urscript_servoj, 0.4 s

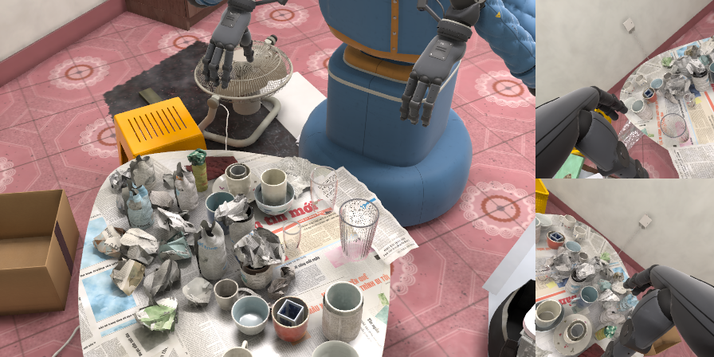R joints 65 35 -45 130 30 -106 58, 574 -162 364, 0 0 -100, 100 0 0, 96, tips 17 -13 122, 29 106 124, 6 107 125, -18 107 121. L joints 50 43 -11 138 44 -110 38, 540 277 413, 0 0 -100, -100 5 0, 86, tips 17 5 124, 28 -98 125, 6 -98 125, -17 -97 121. Torso joints 80. Camera 1549 602 1160, -60 -42 -68, -55 83 -3
servoj([1.1424, 0.6111, -0.7852, 2.2657, 0.5244, -1.8464, 1.0040]) # right
rq_move(0) # right
set_thumb([0.017, -0.013, 0.122]) # right
set_index([0.029, 0.106, 0.124]) # right
set_middle([0.006, 0.107, 0.125]) # right
set_ring([-0.018, 0.107, 0.121]) # right
servoj([0.8805, 0.7501, -0.1901, 2.4114, 0.7692, -1.9179, 0.6639]) # left
rq_move(25) # left
set_thumb([0.017, 0.005, 0.124]) # left
set_index([0.028, -0.098, 0.125]) # left
set_middle([0.006, -0.098, 0.125]) # left
set_ring([-0.017, -0.097, 0.121]) # left
set_torso([0.080])

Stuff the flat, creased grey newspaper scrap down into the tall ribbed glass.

servoj([1.1444, 0.6109, -0.7842, 2.2672, 0.5257, -1.8492, 1.0042]) # right
servoj([0.8398, 0.7452, -0.4554, 2.4372, 0.6710, -1.7216, 0.6732]) # left
rq_move(98) # left
set_thumb([0.017, -0.020, 0.125]) # left
set_index([0.028, -0.085, 0.127]) # left
set_middle([0.006, -0.091, 0.125]) # left
set_ring([-0.017, -0.096, 0.121]) # left
